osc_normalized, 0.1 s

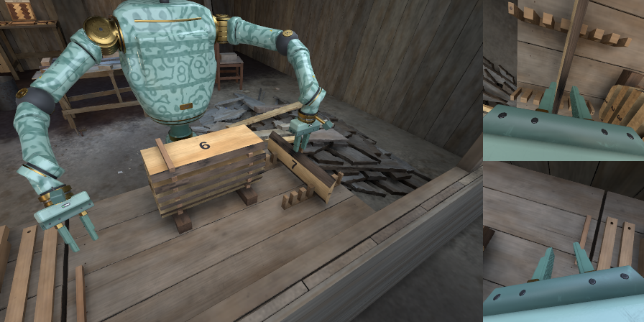R 573 -464 114, 61 14 -78, 42 -89 17, 38. L 575 294 163, 0 -1 -100, -4 -100 1, 28. Base. Camera 1082 -316 671, -66 44 -61, 53 85 3

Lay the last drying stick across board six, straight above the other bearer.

[0.022, -0.073, -0.056, 0.075, 0.000, -0.181, 0.31, 0.000, 0.000, 0.000, 0.000, 0.000, 0.000, 0.49, 0.000, 0.000, 0.000]
